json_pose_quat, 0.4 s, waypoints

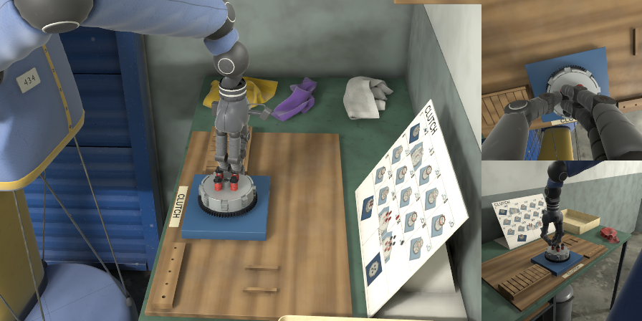R 671 -74 930, 0 0 -100, -9 -100 0, 0, tips 0 -11 176, 15 8 177, -15 9 178. Base. Camera 1049 -1318 1805, -23 80 -56, 96 26 -3
{"arm": {"position": [0.671, -0.074, 0.930], "rotation": [0.001, 0.999, -0.043, 0.001], "gripper": 0.000, "thumb": [0.000, -0.011, 0.176], "index": [0.015, 0.008, 0.177], "middle": [-0.015, 0.009, 0.178]}, "base": [0.000, 0.000, 0.000]}

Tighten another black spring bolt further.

{"arm": {"position": [0.674, -0.076, 0.930], "rotation": [-0.001, 0.901, -0.434, 0.000], "thumb": [0.000, 0.000, 0.172], "index": [0.015, 0.001, 0.174], "middle": [-0.015, 0.001, 0.175]}}
